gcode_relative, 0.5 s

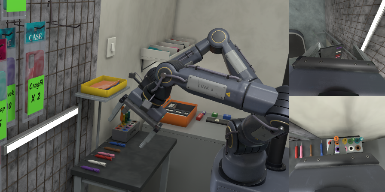R 650 -142 137, 58 3 -81, 7 -100 1, 12. L 372 432 290, 50 -2 -87, 86 7 50, 110. Base. Camera -66 1416 713, 36 -89 -28, -91 -40 10

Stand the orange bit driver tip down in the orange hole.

T1 G91 G1 X0.0 Y-0.3 Z-11.9 A0.0 B0.0 C0.0 S9.4
